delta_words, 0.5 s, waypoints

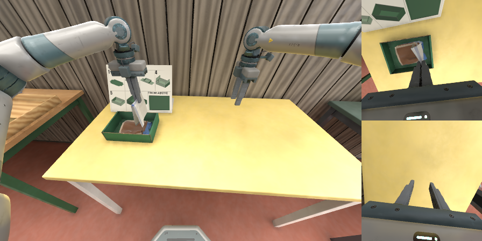R 278 327 527, 0 100 0, 0 0 -100, 49. L -199 300 483, 2 100 0, 100 -2 -7, 3. Base. Head 0 41. Camera 508, 0 66 75, 100 0 0

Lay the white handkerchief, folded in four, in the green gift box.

R right 0 L down 56 away 2 tipright 7 open 2 B500500500 E499500
